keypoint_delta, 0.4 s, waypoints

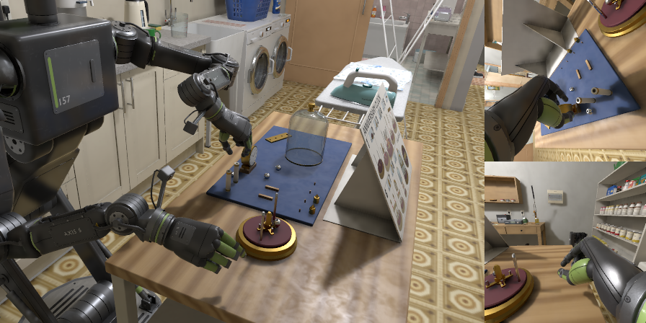R 21 520 592, 73 64 22, 60 -46 -66, 0, tips 15 37 124, 16 57 126, 6 44 75, -10 40 66, -21 39 59. L 15 497 979, 8 91 40, -98 -1 22, 13, tips 15 -27 124, 15 -66 125, 6 -44 75, -10 -40 66, -21 -39 60. Base. Camera 596, 3 47 88, 100 -6 0

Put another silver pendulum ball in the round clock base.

R500500500497502503503498497t500500500i500500500m500500500r500501500l500500500 L507525509458499486458499514t500500500i499500500m500500500r500500500l500500500 B500500500
